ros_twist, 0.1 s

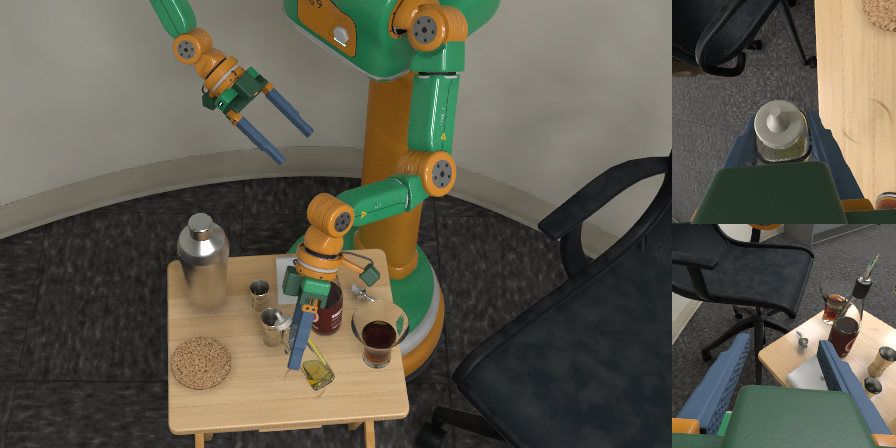R 264 58 894, -15 88 -46, 99 13 -7, 62. L 513 317 816, 54 21 -82, -53 -67 -52, 39. Camera 1140 958 2267, -46 -42 -78, -70 71 3

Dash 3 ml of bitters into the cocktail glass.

right_twist: {linear: {x: 0.000, y: 0.000, z: 0.000}, angular: {x: 0.00, y: 0.00, z: 0.00}}
right_gripper: {position: 0.063}
left_twist: {linear: {x: 0.152, y: -0.185, z: -0.033}, angular: {x: -0.87, y: -0.30, z: 0.51}}
left_gripper: {position: 0.000}
